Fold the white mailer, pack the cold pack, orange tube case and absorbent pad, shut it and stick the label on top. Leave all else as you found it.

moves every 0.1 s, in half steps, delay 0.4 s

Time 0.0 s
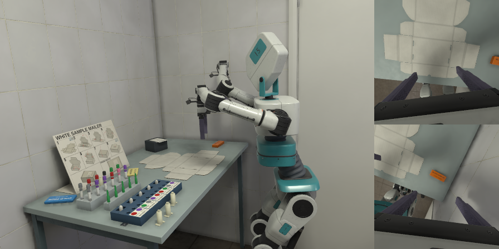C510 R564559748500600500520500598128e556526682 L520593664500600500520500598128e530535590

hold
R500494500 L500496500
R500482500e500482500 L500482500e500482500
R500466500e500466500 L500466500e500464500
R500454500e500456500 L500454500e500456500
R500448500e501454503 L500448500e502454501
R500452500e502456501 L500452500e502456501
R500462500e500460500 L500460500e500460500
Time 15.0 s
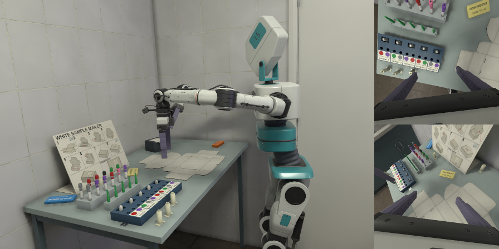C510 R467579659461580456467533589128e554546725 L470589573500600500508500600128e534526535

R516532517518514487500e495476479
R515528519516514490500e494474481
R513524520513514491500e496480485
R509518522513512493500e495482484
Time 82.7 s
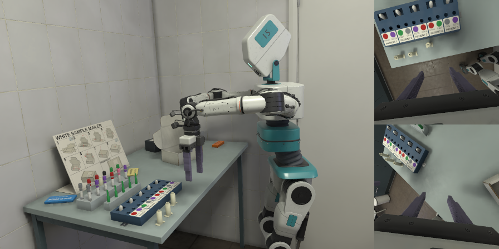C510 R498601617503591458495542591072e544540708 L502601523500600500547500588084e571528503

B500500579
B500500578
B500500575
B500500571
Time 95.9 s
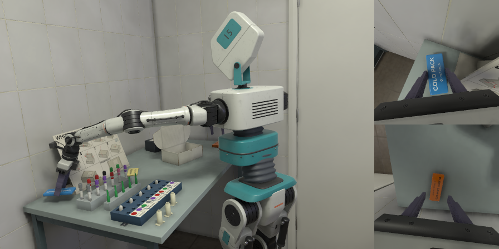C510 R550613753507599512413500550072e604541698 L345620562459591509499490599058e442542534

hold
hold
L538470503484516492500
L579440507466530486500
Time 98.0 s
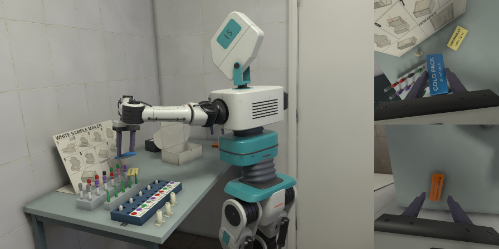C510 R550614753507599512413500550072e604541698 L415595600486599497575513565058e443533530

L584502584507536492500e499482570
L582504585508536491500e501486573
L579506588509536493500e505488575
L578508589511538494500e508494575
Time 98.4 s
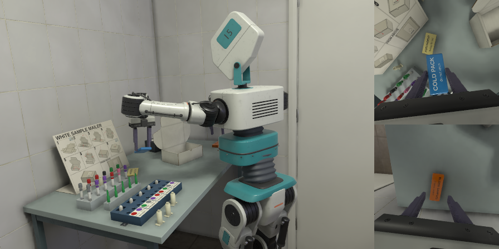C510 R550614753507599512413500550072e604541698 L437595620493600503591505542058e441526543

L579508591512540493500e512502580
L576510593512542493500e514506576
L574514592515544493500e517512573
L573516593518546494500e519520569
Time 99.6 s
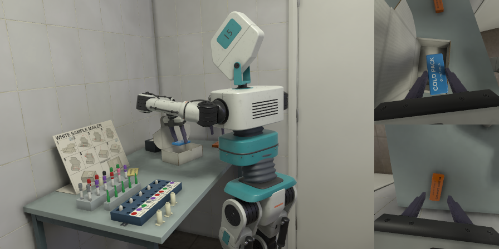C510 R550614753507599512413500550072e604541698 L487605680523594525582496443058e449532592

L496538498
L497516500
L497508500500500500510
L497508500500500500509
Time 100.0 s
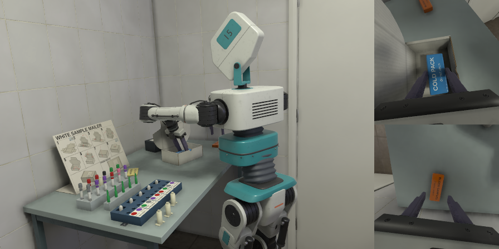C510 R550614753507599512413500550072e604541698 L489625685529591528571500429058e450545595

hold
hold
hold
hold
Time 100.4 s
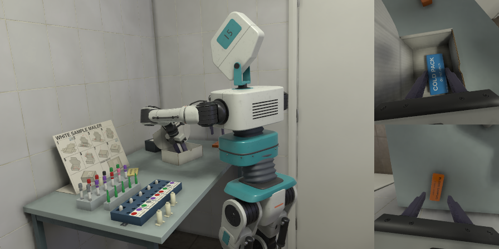C510 R550613753507599512413500550072e604541698 L488630685529591529571500429058e451548596

L500496500
L500478500
L500454500
L500436497
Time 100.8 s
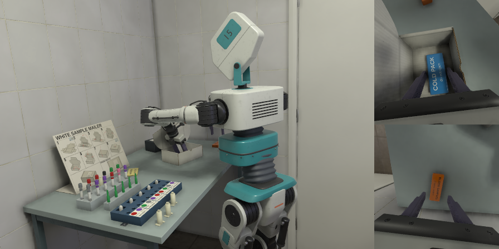C510 R550614753507599512413500550072e604541698 L488631685529591529570500429067e451548596

L503426498
L505426496e497456492
L499426493498496501517
L474432470494478505500
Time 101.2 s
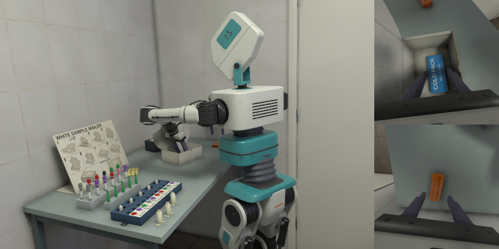C510 R550614753507599512414500550072e604541698 L488627685529591529571500429067e450546595

L445440446489462509500
L426460431489460509500
L416480429489464506500e477474432
L408494432488470504500e481484436
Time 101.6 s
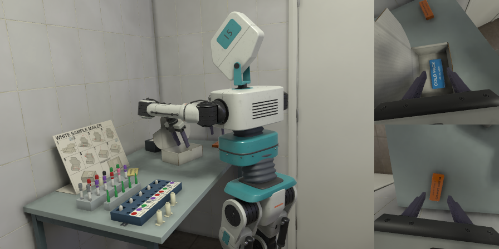C510 R550614753507599512413500550072e604541698 L488609684528591529572500430067e449537593

L405500434487474503500e484496444
L403504439487476503500e486502447
L402508443487476503500e490504455
L400512447487476503500e493506465
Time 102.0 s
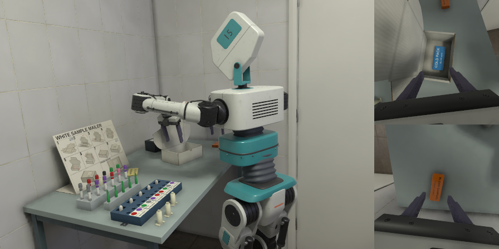C510 R550614753507599512413500550072e604541698 L474600670514595528588501453084e444528579

L398514451487476503500e496504475
L397520453486476501500e497506487
L398524458484476502500e498510501
L405534463482476504500e501510514
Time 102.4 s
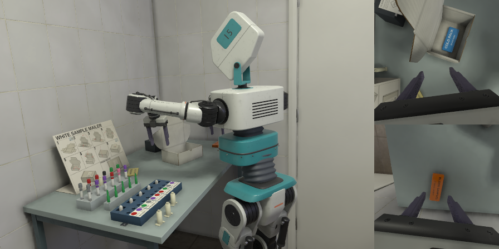C510 R550613753507599512413500550072e604541698 L452600656508597522596499472084e441528567

L418538470484478505500
L441538480487480505500
L463534488490484503500
L481524495492490503500
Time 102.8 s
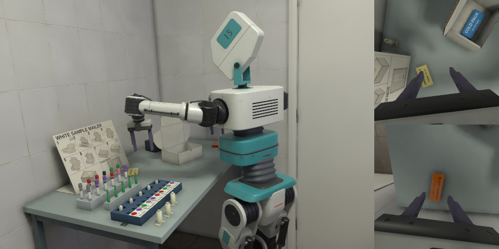C510 R550613753507599512413500550072e604541698 L430605645504599512599497490084e440530563

L492512499497494502500
L497506500
L500502500
hold
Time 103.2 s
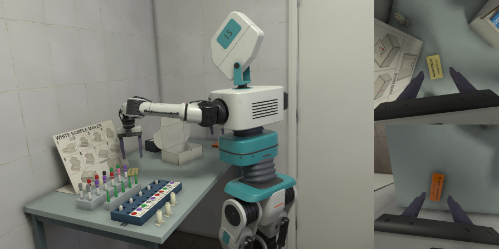C510 R550614753507599512413500550072e604541698 L416613640501600502600499506084e441533569

hold
hold
R499528496
R498558491
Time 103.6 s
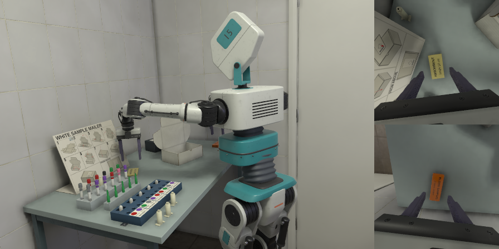C510 R550614753507599512413500550072e604541698 L415615640500600500600500508084e441534570

R498570494
R499566498
R499550498
R499532498
R500516500
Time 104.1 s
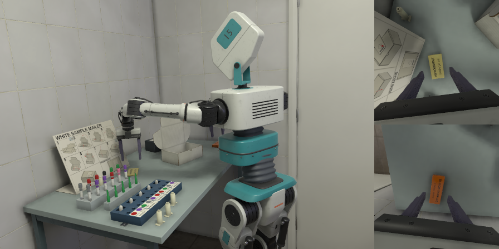C510 R550620752507599512414500550072e604544698 L415614640500600501600500508084e441534570

R500508500
hold
hold
R500500500500500500469
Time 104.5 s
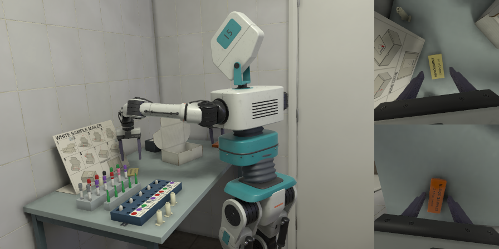C510 R550631752507599512414500550072e602550698 L415614640500600501600500508084e441534570

hold
hold
hold
hold
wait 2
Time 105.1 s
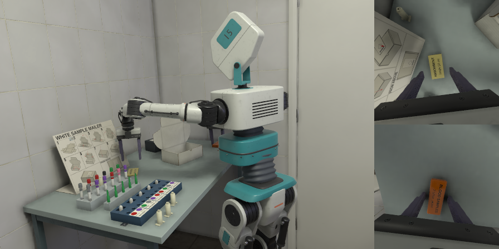C510 R550632752507599512414500550072e602550698 L415614640500600501600500508084e441534570

hold
R500498500502500499494
R500490500
R501478502e506480501
R500454500
R499438498
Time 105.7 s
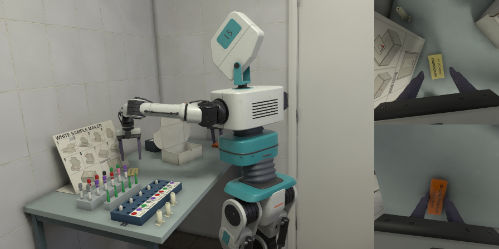C510 R550632752507599512414500550046e602550698 L415614640500600501600500508084e441534570

R500444500
R500460500
R500476500
R502488499
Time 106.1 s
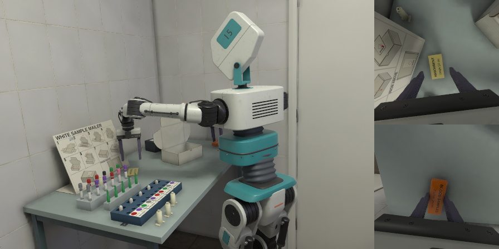C510 R550629752508599513413500550046e603547698 L415614640500600500600500508084e441534570

R500494500
hold
hold
hold
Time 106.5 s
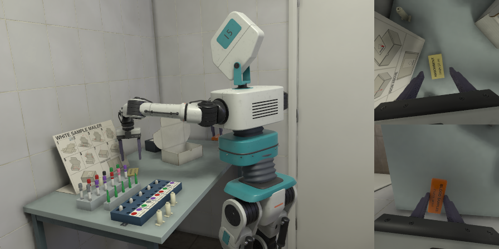C510 R550617752507599512413500550046e604542698 L415614640500600501600500508084e441534570

R475476471507504502500
R450454440512510506500
R438456424512510506500e502466499
R434474419508508504500
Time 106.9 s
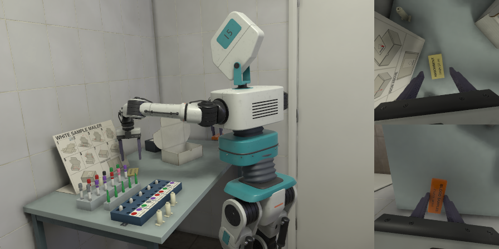C510 R550617752508599512414500550046e604542698 L415614640500600501600500508084e441534570

R432486416504506502500
R429488416501506502500
R426488416501506502500
R426490416501506502500e438490483
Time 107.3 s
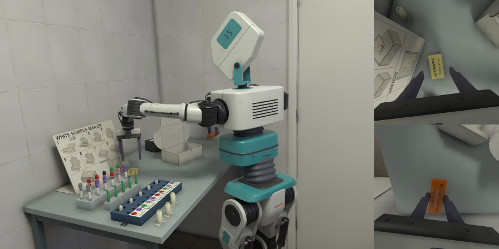C510 R539609739505598520417493555046e606537699 L415614640500600501600500508084e441534570

R426492418498506501500e434492478
R426490418498506501500e428496473
R426492418496508501500e426500467
R424494420496508501500e422502459
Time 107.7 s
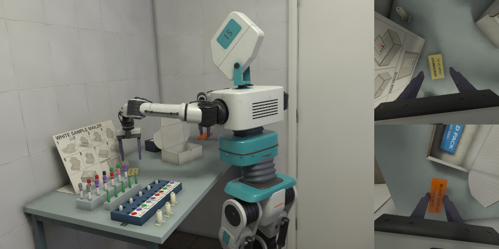C510 R523606720505597522420491559046e596535696 L415614640500600500600500508084e441534570

R423498421494508499500e416502449
R421506425492508499500
R430532440489510499500
R445562459488510497500
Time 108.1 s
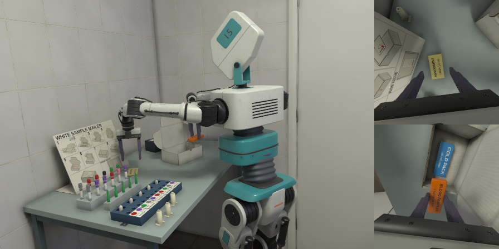C510 R507604701506598520423492564046e580534690 L415614640500600500600500508084e441534570

R468588482
R486598498498502501500
R497574505
R501538504
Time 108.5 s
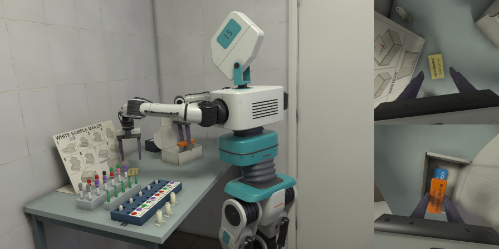C510 R491609686509599512428498569046e562538677 L415614640500600501600500508084e441534570

R501516502
R500512500500500500510
R500514500
hold
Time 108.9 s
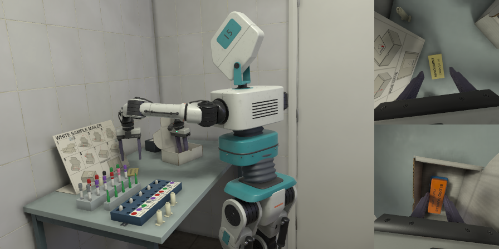C510 R488626685510599510429500571046e555549669 L415614640500600500600500508084e441534570

R501508502
R501494502
R501474502
R500454500e501466507
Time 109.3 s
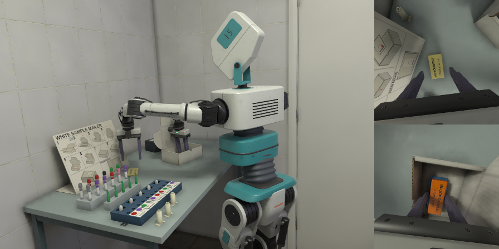C510 R488627685510599510429500571055e555550669 L415614640500600501600500508084e441534570

R502444499e505464509
R503440498e506466511
R503440498
R504440499501504502500
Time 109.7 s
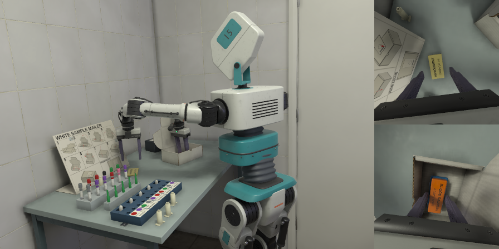C510 R488626685510599510429500571056e556549669 L415614640500600501600500508084e441534570

R517436509503526510500
R534436527503550520500
R555454548500562526500 L501500502498500501500
R571474561496564524500e609486574
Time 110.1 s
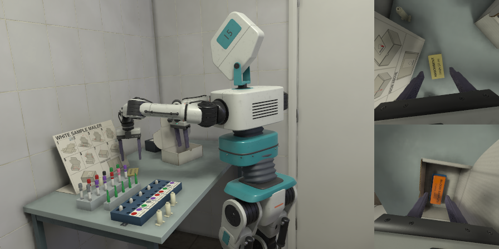C510 R489612685509599510430499571056e557541672 L415614640500600500600500508084e441534570

R577492569492560519500e608496560
R580502572488558514500e603508547
R582508575486556511500e594514536
R581510577486554511500e589512526
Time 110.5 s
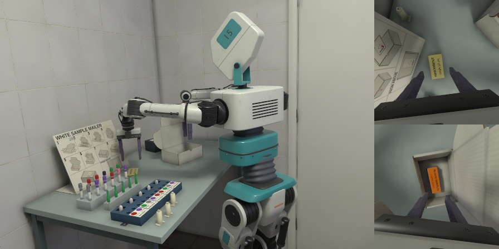C510 R498600692498599510462490592056e571535684 L415614640500600500600500508084e441534570

R579512575485552510500
R574512569486546508500
R546508543492528503500
R515504513497510500500
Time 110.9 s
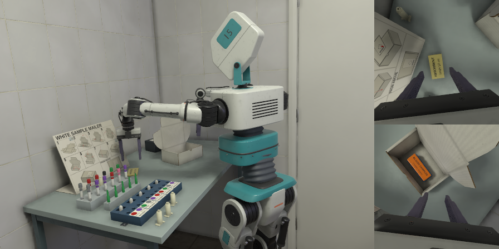C510 R515600709489599505506496600056e595535696 L415615640500600500600500508084e441534571

hold
hold
hold
hold
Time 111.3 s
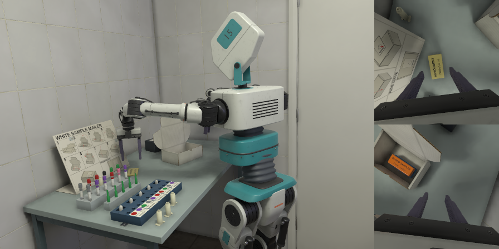C510 R528602721485599500533505594056e610538699 L415614640500600500600500508084e441534571

L500530497
L500560497
R498500501 L500570497
L500564500e501522512
L500548500
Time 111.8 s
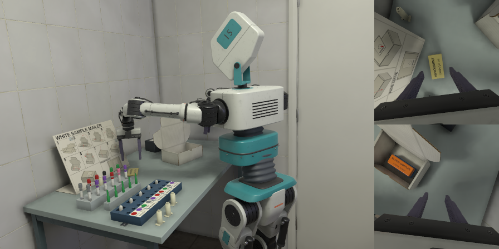C510 R528602721485599500534505594056e610539699 L415614640500600500600500508084e441534571

L500532500
L500518500
L500508500
hold
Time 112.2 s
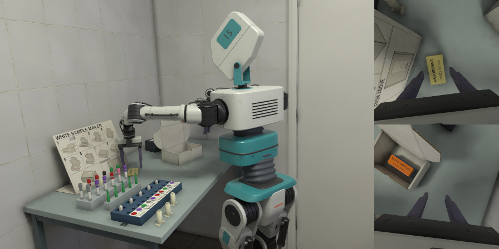C510 R528602721485599500533505594056e609539699 L415628639500600500600500508084e441539572

hold
L500500500500500500468
hold
hold
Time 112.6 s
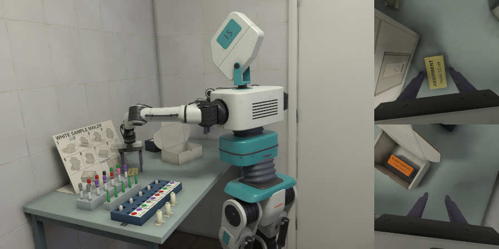C510 R528602721485599500533505594056e609539699 L415633639500600500600500508084e441542573

hold
hold
hold
L500494500500500500494
L499486498
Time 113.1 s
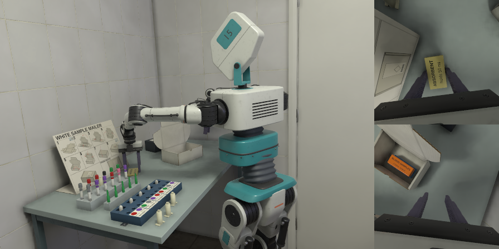C510 R528602721485599500533505594056e609539699 L415633640500600500600500508058e441542573

L499468498
L500444500
L501438502
L500452500
L500470500e502480499
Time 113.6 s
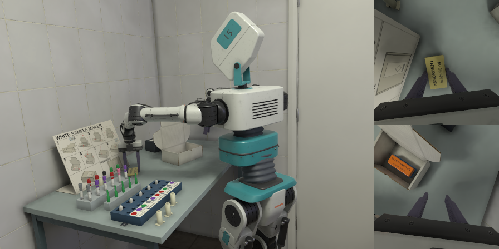C510 R528602721485599500533505594056e609539699 L415632639500600500600500508057e441541573

L500482500
hold
L500498500
hold
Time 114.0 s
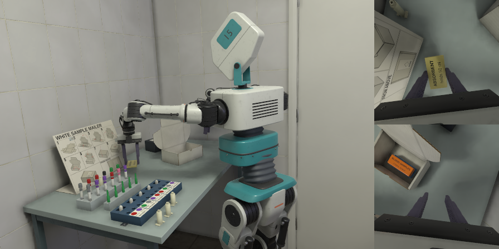C510 R528602721485599500533505594056e609539699 L415620639500600500600500508057e441537571

hold
hold
L539468508506516501500
L579440517510532503500
L600442523508534504500
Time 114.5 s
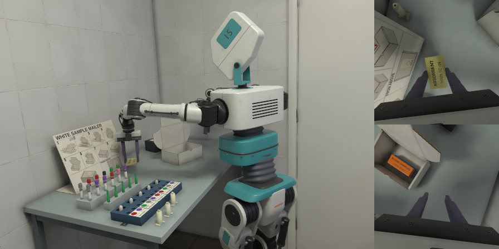C510 R528602721485599500533505594056e609538699 L415618639500600500600500508057e441535571

L607462533506530501500e505474503
L609474542504528502500
R498498501500496500486 L610480546504526502500
R486490508506476501500 L608484550503524500500
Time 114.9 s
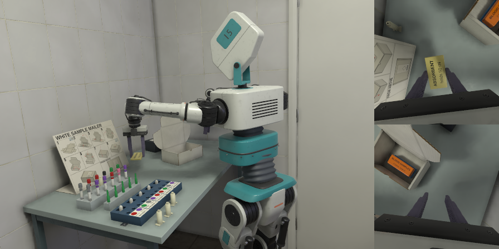C510 R528602721485599500533505594056e609538699 L426609642498600505600502493057e440531566

R470484516508456501500 L606488554501524502500e523484568
R464480518508448501500 L602492562501524502500e532482579
R464480518510446500500 L599496567498526501500e538490584
R465480520511446501500 L594500571497528500500e546502591
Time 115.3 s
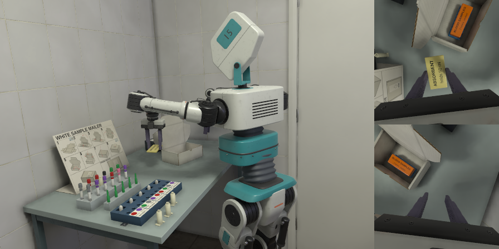C510 R527602721485599500530505595056e609538699 L450604652497600509596505472057e442527571

R465480520511446501500 L589506578496530501500e558504594
R465480520511446501500 L579524581493536501500
R465480520511446501500 L566542578490538497500
R466480519510450500500 L535576554492528496500
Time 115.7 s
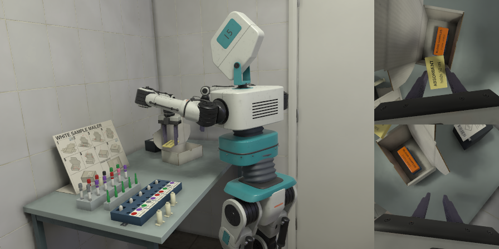C510 R520598725485599500495499600042e601537698 L470602664497600508590506457057e449524588

R470482516510454500500 L505598526497514500500
R474486513508464501500 L492578509500506500500e510538513
R482490509506476501500 L494540502
R492494506504486499500 L497516500
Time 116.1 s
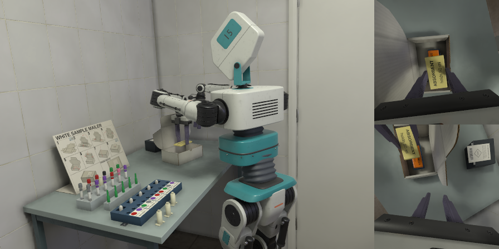C510 R512593729483599501451491587042e591535695 L489609683500600501574500432057e463529610

R495498504503492500500 L499510498501500502510
hold
hold
hold
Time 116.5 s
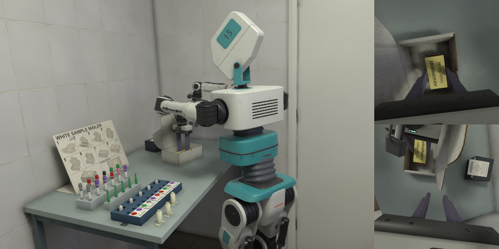C510 R507590732483599502432487572042e581534690 L489623685500600500570500429057e468538615

L500498500
L500478500
L500452500
L500436497
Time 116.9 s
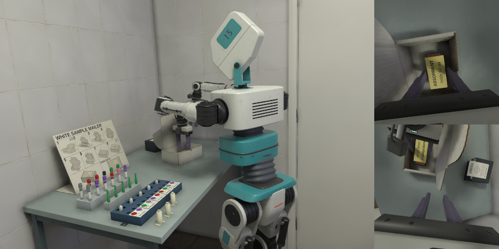C510 R506590732483598502430486570042e581534690 L488624685500600500570500429067e467538615

L500430490500498500475
L479428470503494500500e469454463
L454432447507492502500e445448434
L434446432507492502500e436460415
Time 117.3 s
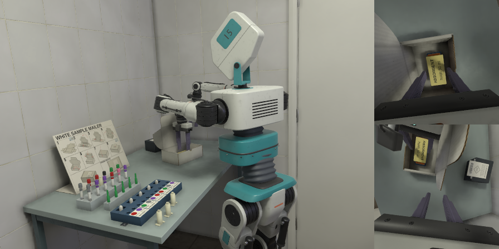C510 R506590732483598502430486570042e581534690 L488617685500600500570500429067e467536614

L425462427506492501500e438478411
L419472429506494501500e444488409
L414476433506498501500e452494406
L406480444506500501500e462502416
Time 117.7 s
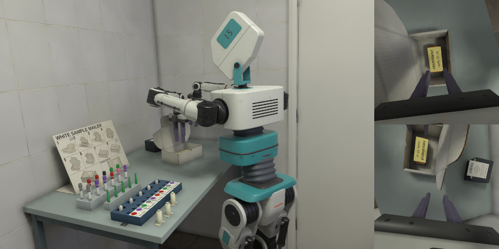C510 R507590732483598502430486570042e581534690 L482602676498600505573504432042e460526606

L402480463506502501500e473506430
L408480496507506502500e487504464
L419482526507508502500
L444486539506508501500
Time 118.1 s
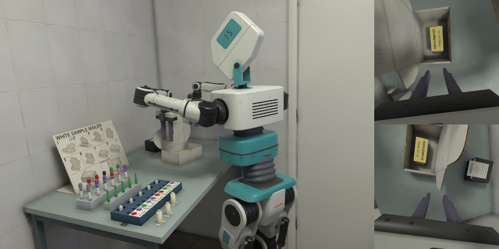C510 R507590732483598502430486570042e581534690 L464595661498599510575508435042e447522584

L468492538504508502500
L484496528
L492498516501502502500
hold
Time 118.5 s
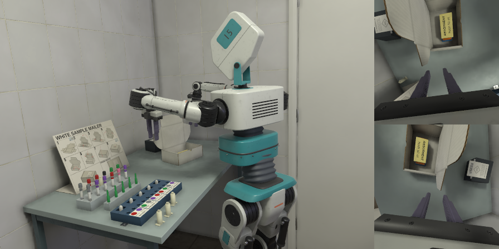C510 R506590732483598502430486570042e581534690 L444591662498599516572512432042e444524575

hold
L500500500
hold
R498500497 L502500503
